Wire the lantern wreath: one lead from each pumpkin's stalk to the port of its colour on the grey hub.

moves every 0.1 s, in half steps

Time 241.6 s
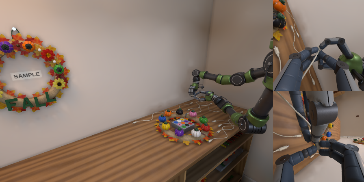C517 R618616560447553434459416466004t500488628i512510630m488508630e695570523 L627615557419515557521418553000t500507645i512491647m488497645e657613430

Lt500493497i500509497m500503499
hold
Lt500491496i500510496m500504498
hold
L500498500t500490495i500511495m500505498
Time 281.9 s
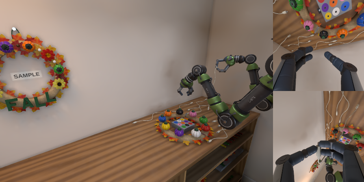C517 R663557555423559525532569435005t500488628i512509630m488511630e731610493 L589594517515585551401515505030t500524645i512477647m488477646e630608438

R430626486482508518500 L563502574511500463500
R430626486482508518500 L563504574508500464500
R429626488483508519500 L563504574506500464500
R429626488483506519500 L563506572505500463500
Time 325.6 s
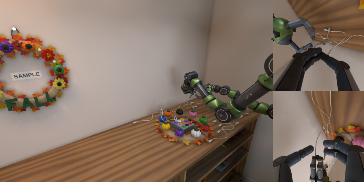C517 R627612559418550527515565425022t500480630i512519631m488519631e735616472 L612603552552556564422561510000t500506643i512500645m488500646e630603447

R524496499496504494500 L506502490499500502500
R550492499490510487500 L515506480496502505500
R580496501485516479500 L522512474492504510500
R600504500480520474500 L524518473487508516500
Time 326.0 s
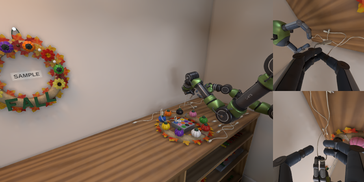C517 R632611560422556528515561422022t500480630i512519631m488519631e736617470 L614604550552558563421560510000t500506643i512500645m488500646e631604446

R614516502479522472500 L522524474483510521500
R620522502478522469500 L521530476477512525500
R625528502477524467500 L521534476476514527500
R627530503475524466500 L521536476473514528500
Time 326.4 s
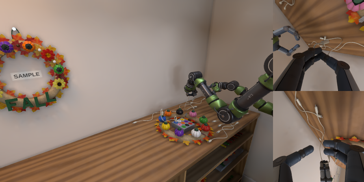C517 R648614560433568529515551415022t500480630i512519631m488519631e741617467 L617608547548569554415552509000t500506643i512500645m488500646e634604447

R627532501475524466500 L523540477474516530500
R627534501475524466500 L523542477472518532500
R629536502476524464500 L523544477474518532500
R627536503474526463500 L523546477474518532500
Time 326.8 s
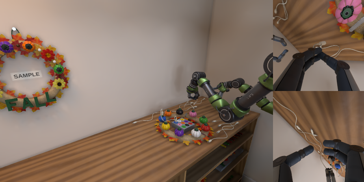C517 R671621561453584526510535407022t500480630i512519631m488519631e743618465 L620616543539584537408538511000t500506643i512500645m488500646e638604448

R627538503474526463500 L521552476474518532500
R627536503475526466500 L522558479474518530500
R626538505475524466500 L522568479474518530500
R624538504475524466500 L523576477475518529500
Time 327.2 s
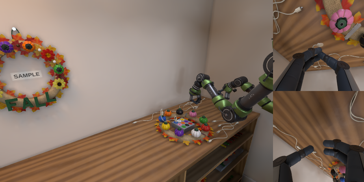C517 R692627562473594519502521402022t500480630i512519631m488519631e743617466 L623625539527594521404524515000t500506643i512500645m488500646e642605448

R620538504477524467500 L520584478479516524500
R614536502476522468500 L517590479486512518500
R606534501480520470500 L511588483
R595530501481518473500 L507580488
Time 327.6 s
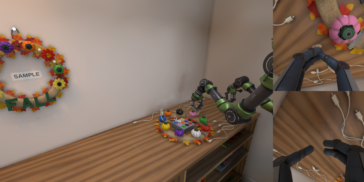C517 R710633563491599509493509401022t500480630i512519631m488519631e743617468 L626639536517598510403515521000t500506643i512500645m488500646e646607445

R569522501487514479500 L504558491
hold
hold
R505500498
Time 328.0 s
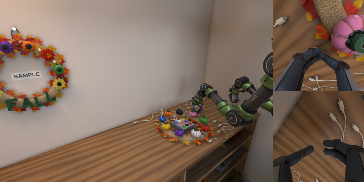C517 R719636563500600504488504401022t500480630i512519631m488519631e743617469 L626646535517598510403514521000t500506643i512500645m488500646e647608442

hold
hold
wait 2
L498500499
R497498497
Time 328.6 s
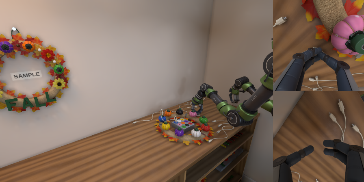C517 R719636563501600504487504401022t500480630i512519631m488519631e743617469 L626646535517598510403514521000t500506643i512500645m488500646e647608442

hold
hold
hold
Lt500500501i500495500m500498499
Lt500503503i500492500m500492500
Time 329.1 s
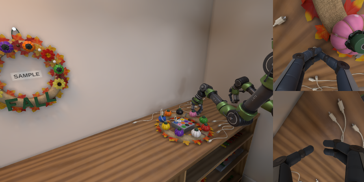C517 R719636563501600504487504401022t500480630i512519631m488519631e743617469 L626646535517598510403514521000t500506643i512499645m488499646e647608442

Li500488502m500492500
Li500481506m500491499
Li500481505m500490500
Li500480504m500489501
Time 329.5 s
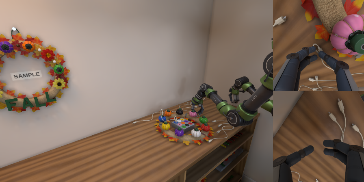C517 R719636563501600504487504401022t500480630i512519631m488519631e743617469 L626646535517598510403514521007t500509646i512481650m488489645e647608442

Li500480503m500487502
Li500480501m500490501
Li500479500
Li500479499
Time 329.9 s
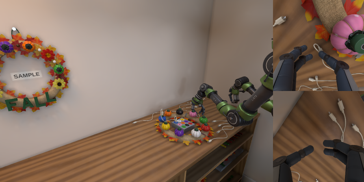C517 R719636563501600504487504401022t500480630i512519631m488519631e743617469 L626646535517598510403514521025t500509646i512458652m488477647e647608442

Li500479497
Li500480496
Li500480494
Li500480493
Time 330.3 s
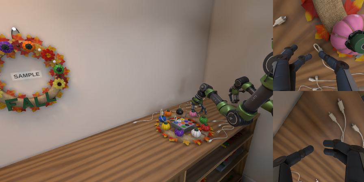C517 R719636563501600504487504401022t500480630i512519631m488519631e743617469 L626646535517598510403514521038t500509646i512433648m488476647e647608442

Li500482492
Li500486494
Li500490495
Li500494497
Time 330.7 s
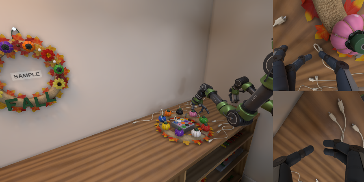C517 R719636563501600504487504401022t500480630i512519631m488519631e743617469 L626646535517598510403514521047t500509646i512413640m488476647e647608442

hold
hold
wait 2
Lt500525500i500553509m500491500
hold
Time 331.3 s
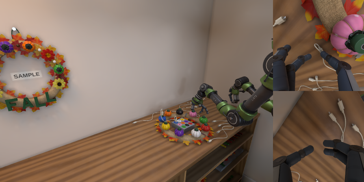C517 R719636563501600504487504401022t500480630i512519631m488519631e743617469 L626646535517598510403514521049t500521647i512436648m488472647e647608442

hold
Li500519498
hold
hold
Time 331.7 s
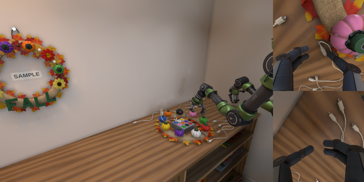C517 R719636563501600504487504401022t500480630i512519631m488519631e743617469 L626646535517598510403514521050t500534646i512466647m488467647e647608442

L499486497
L499464497
L501444498
L500430500
